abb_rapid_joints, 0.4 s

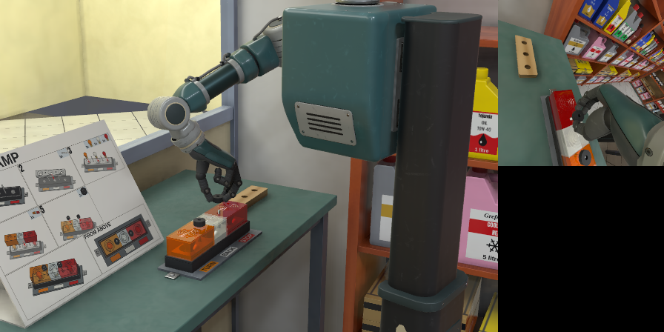R joints 85 21 -112 93 93 -102 -164, 440 -91 114, 0 0 -100, -54 -84 0, 18, tips 14 30 124, 23 64 125, 5 63 125, -10 43 56, -22 42 51. Torso joints 777. Base. Camera -527 954 636, 61 -73 -30, -77 -64 0
MoveAbsJ [84.7,21.0,-111.9,93.1,93.3,-102.2,-163.9], vmax, fine, tool0;
g_MoveTo 18.1;
Set_thumb [14.3,30.5,123.6];
Set_index [23.4,63.8,124.8];
Set_middle [5.4,63.3,124.6];
Set_ring [-10.1,43.2,55.5];
Set_little [-22.0,41.8,50.5];
Set_torso [776.6];
Set_base [0.0,0.0,0.0];

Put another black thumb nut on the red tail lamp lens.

MoveAbsJ [83.1,20.5,-112.5,92.1,92.1,-101.2,-163.9], vmax, fine, tool0;
g_MoveTo 3.2;
Set_thumb [16.1,47.4,117.7];
Set_index [22.0,54.7,121.9];
Set_middle [5.8,55.7,121.6];
Set_ring [-10.2,43.5,55.3];
Set_little [-21.4,41.3,51.0];
